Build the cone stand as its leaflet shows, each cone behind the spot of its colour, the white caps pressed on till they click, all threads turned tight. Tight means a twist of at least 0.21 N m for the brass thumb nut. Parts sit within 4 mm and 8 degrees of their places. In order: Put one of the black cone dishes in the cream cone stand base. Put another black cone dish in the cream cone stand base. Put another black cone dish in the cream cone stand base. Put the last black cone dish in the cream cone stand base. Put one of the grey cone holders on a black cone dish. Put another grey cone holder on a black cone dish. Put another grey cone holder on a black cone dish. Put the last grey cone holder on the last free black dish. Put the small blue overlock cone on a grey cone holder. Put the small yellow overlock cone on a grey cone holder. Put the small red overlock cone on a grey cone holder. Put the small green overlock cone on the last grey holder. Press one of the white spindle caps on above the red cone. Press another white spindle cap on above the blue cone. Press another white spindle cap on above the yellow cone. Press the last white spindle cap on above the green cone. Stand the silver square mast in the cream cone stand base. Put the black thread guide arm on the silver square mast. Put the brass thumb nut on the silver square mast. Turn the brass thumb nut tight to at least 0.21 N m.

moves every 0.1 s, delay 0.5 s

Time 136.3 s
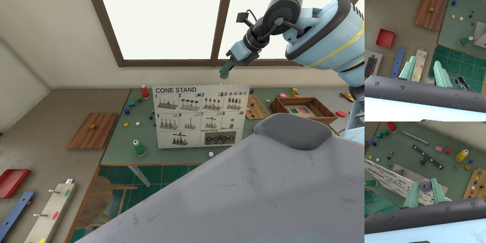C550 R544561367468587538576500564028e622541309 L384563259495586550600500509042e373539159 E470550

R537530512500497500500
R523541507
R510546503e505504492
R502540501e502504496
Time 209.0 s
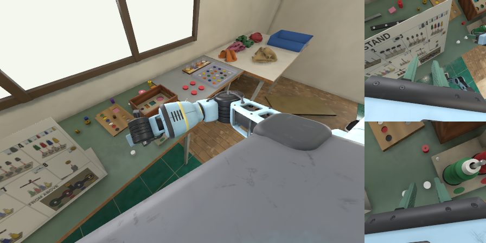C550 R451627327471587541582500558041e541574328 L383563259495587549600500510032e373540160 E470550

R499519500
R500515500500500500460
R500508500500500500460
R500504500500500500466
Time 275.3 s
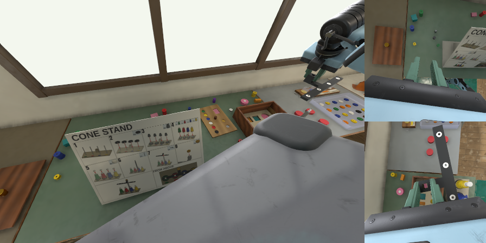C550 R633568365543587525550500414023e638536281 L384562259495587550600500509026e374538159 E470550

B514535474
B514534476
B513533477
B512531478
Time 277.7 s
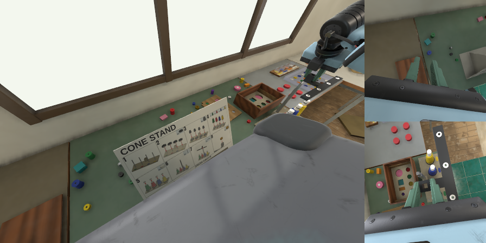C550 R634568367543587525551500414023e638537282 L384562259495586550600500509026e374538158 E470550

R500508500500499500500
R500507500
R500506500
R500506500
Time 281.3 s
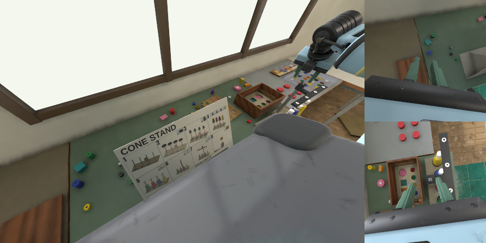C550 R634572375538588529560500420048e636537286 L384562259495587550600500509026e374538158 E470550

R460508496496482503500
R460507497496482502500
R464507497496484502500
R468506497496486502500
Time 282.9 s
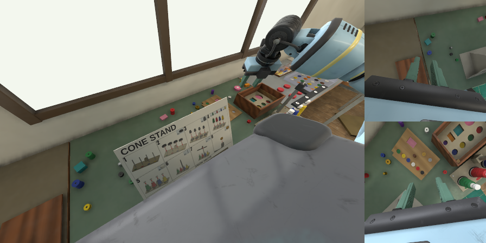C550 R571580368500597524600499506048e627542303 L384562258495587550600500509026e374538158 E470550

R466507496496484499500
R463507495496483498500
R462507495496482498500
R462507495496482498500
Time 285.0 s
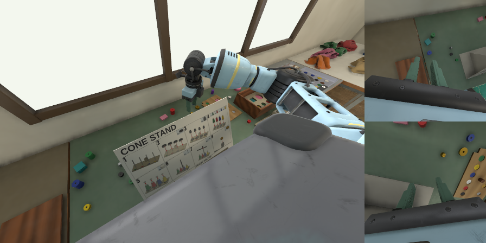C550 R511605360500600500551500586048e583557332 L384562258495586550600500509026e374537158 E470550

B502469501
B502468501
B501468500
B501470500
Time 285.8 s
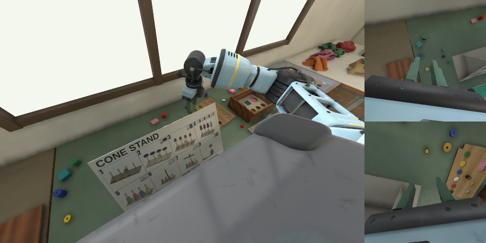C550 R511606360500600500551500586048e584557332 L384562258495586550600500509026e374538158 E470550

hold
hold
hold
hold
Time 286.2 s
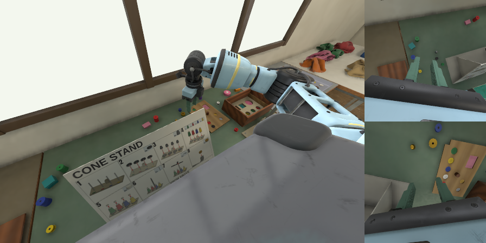C550 R511606360500600500551500586048e583557332 L384562258495587550600501509026e373537158 E470550

hold
hold
hold
R496506506
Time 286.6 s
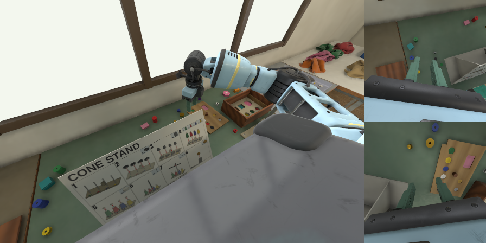C550 R511605360500600500551500586048e584557332 L384562258495587550600500509026e374537158 E470550

R491514514
R485522522
R482527528
R481530530
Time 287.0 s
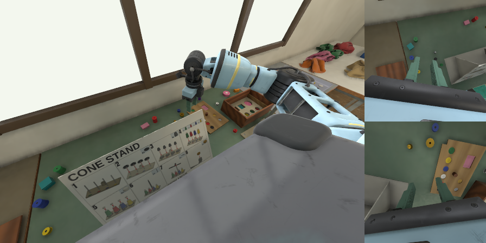C550 R511606360500600500551500586048e583557332 L384562258495587550600500509026e374538158 E470550

R482529528
R487524520
R492518512
R497510505
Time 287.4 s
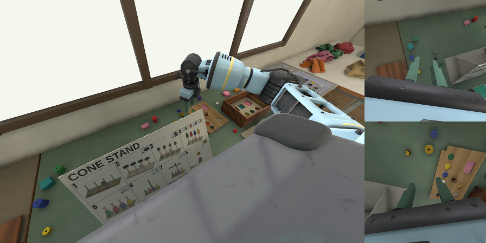C550 R507611365500600500551500586048e578559333 L384562258495587550600500509026e374537158 E470550

hold
R500500500
hold
R499501500
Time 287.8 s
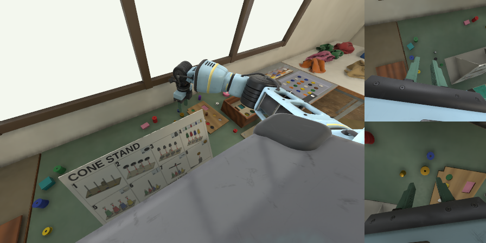C550 R500623376500600500551500586048e565563334 L384562258495587550600500509026e374537158 E470550

R499507500
R499515499
R499522498
R499525498
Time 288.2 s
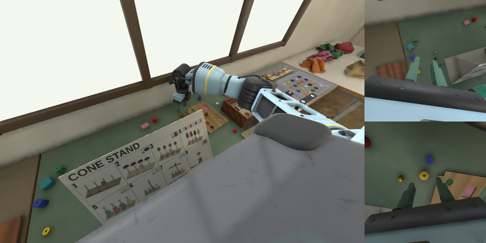C550 R499625378500600500551500586048e563564334 L384562258495586550600500509026e374538158 E470550

R499522499500501500500
R500516500500501500460
R500509501500500500460
R500504500500500500461
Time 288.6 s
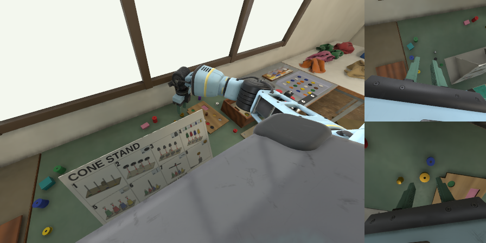C550 R499630378500600500551500586048e562565333 L384562258495587550600500509026e374537158 E470550

R500501500500500500500
hold
hold
hold
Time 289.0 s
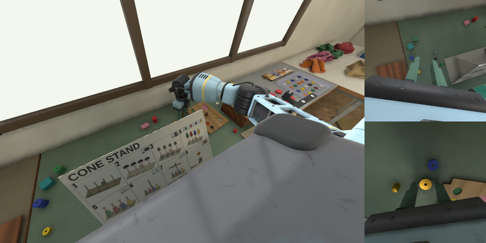C550 R499638377500600500551500586031e560569332 L384562258495587550600500509026e374538158 E470550

hold
R503491499500499500500
R507479497500497500500
R518472493500492500500
R530473488500486500500
R537474485499483500500
R538476484499482500500
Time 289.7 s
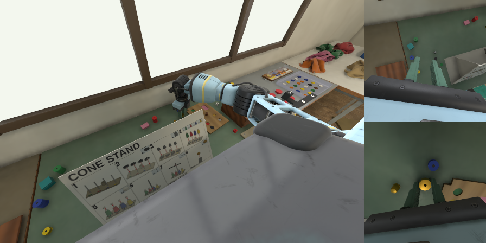C550 R498639377500600500551500586026e560570332 L384562258495587550600500509026e374538158 E470550

R538477485499482500500
R538478486499481500500
R539478486499481500500
R539477487500482499500
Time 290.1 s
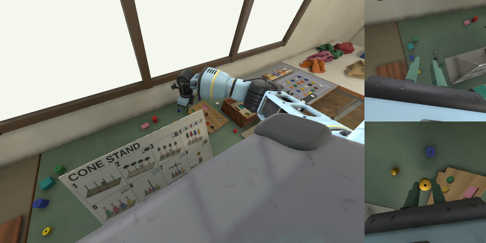C550 R506629374500600501540499592026e572565332 L384562258495586550600500509026e374538158 E470550

R539477488500482499500
R539477489499482500500
R539477490499482500500
R539478491499482500500
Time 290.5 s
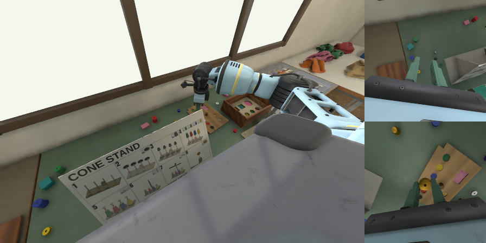C550 R523618368500600500514500599026e590560329 L384562258495586550600500509026e374538158 E470550

R539478491499482499500
R539478493500482499500
R538478494500482500500
R536479494499483500500
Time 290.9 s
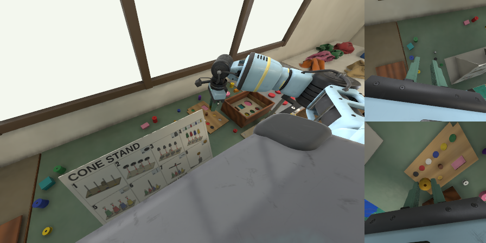C550 R540609363500600500486499599026e606553322 L384562258495586550600500509026e374538158 E470550

R529483496499487499500
R522487498500490499500
R523487498500489500500
R528484498499487500500
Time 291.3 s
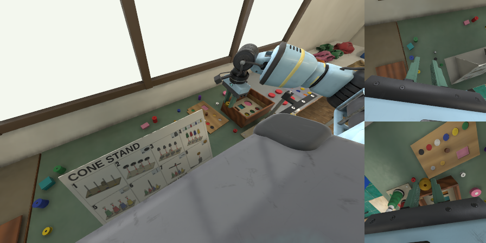C550 R557599359500600501460499591026e619547312 L384562258495586550600500509026e374538158 E470550

R534481498499485500500
R537479498500483500500
R539478499500482500500
R539477499499482499500
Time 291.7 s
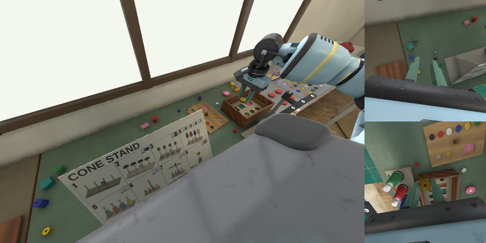C550 R570591358500600500441500581026e626543304 L384562258495586550600500509026e374538158 E470550

R539477500499482499500e507499487
R539478502500482500500e505499490
R538479502500483500500e504500492
R535481501500484499500
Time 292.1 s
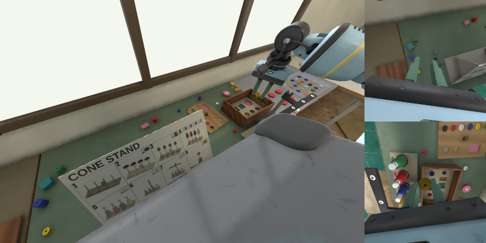C550 R584583357500600500425499566026e632540296 L384562258495587550600500509026e374538158 E470550

R525488501500488499500
R515495501500493500500
R507499501
hold
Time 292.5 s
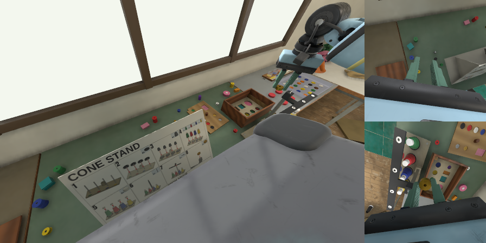C550 R602573357499600500410500543026e635538289 L384562258495587550600500509026e374537158 E470550

hold
hold
hold
R500506498
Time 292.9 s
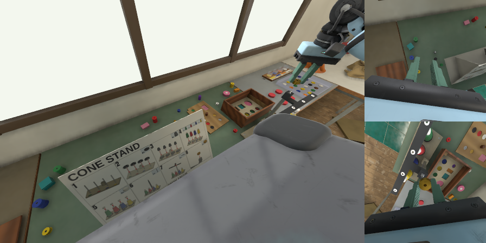C550 R613568358500600500403500526026e636538288 L384562258495586550600500509026e374537158 E470550

R501512497501499500500
R501514497
R501512497501500501500
R501508499
hold
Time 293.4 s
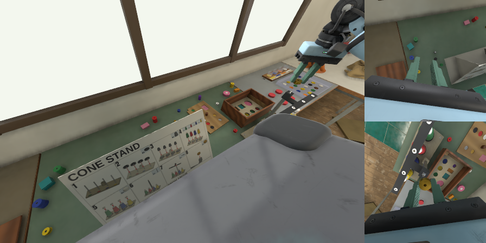C550 R614568358500600500403500525026e636538288 L384562258495587550600500509026e374537158 E470550

R500502500
R499504500
R500505500
R500504500
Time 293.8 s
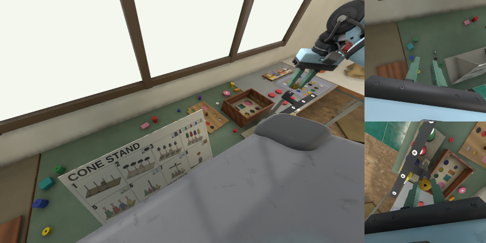C550 R614573357499600501403499525026e637537284 L384562258495587550600500509026e374537158 E470550

R500504500
R500504500
hold
hold
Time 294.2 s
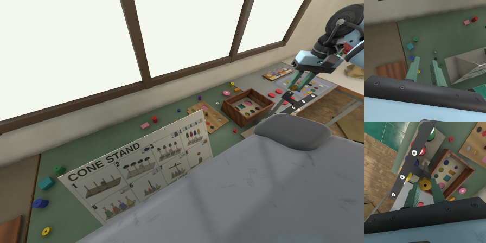C550 R614575357499600502403499525026e638537283 L384562258495587550600500509026e374537158 E470550

hold
R500502500
R500504500500504500500
R500503500500523500500
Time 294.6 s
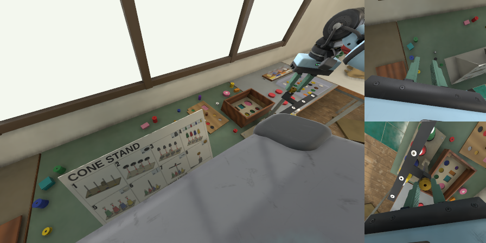C550 R614577357499600502403499525026e638537283 L384562258495587550600500509026e374537158 E470550

R500502500500543501500
R500502500500553501500e500503501
R500502500500555501500
R500502500500555501500
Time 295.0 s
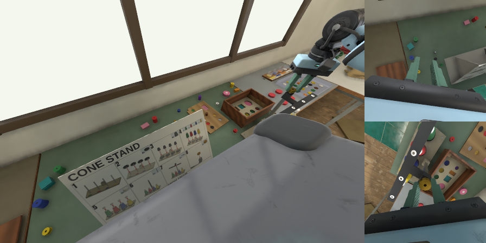C550 R614577357499600502403498526026e638537283 L384562258495587550600500509026e374537158 E470550

R500502500500555501500
R500502501500555501500
R501502501500555501500e500501500
R501502501500555500500
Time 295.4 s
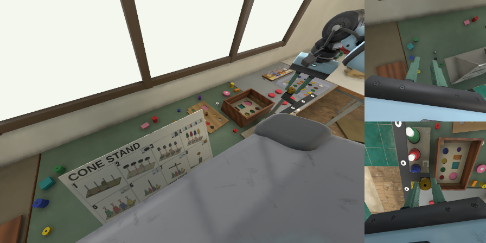C550 R614577357499600502437498578026e638537283 L384562258495586550600500509026e374538158 E470550

R501502501500555500500
R500502500500555501500
R500502500500555501500e501502498
R501502501500555500500
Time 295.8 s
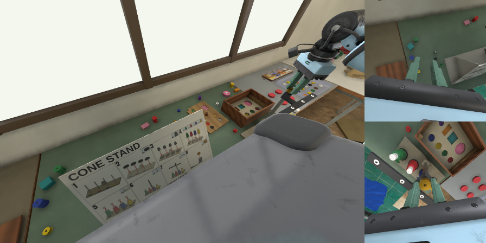C550 R614578357498600502514499599026e638537283 L384562258495587550600500509026e374538158 E470550

R501502501500555500500
R500502500500555500500
R500502500500555500500
R501502501500555500500e500502500
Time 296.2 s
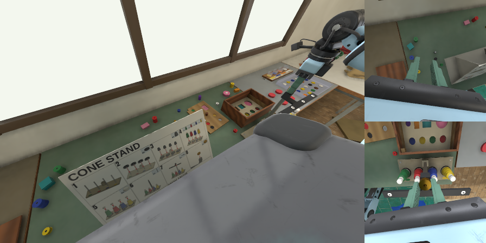C550 R614577357498600502582501557026e638536283 L384562258495586550600500509026e374538158 E470550

R501502501500555501500
R501502500500555501500
R501502500500555500500
R501502500500555500500e500501500
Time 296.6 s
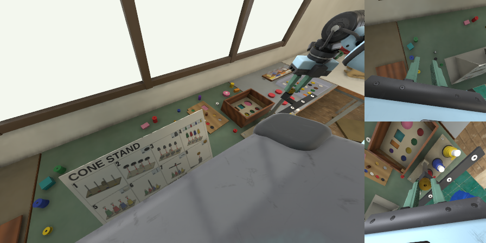C550 R614578357498600502598502479026e638536283 L384563259495587550600500509026e374538158 E470550

R501502500500555501500
R500501500500555501500
R501501500500555501500
R501501500500555501500e500501501
